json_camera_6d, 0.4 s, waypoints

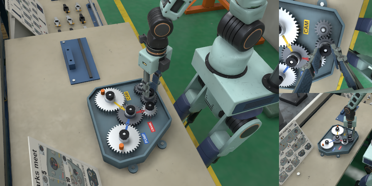R 39 -16 980, -7 65 76, 71 -50 49, 31. Base. Camera 828, 7 -65 -75
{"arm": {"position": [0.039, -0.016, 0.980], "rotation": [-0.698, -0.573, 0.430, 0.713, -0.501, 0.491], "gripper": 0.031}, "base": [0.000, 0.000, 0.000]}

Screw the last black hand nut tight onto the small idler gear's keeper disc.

{"arm": {"position": [0.039, -0.016, 0.980], "rotation": [-0.699, -0.572, 0.429, 0.712, -0.500, 0.493], "gripper": 0.046}, "base": [0.000, 0.000, 0.000]}
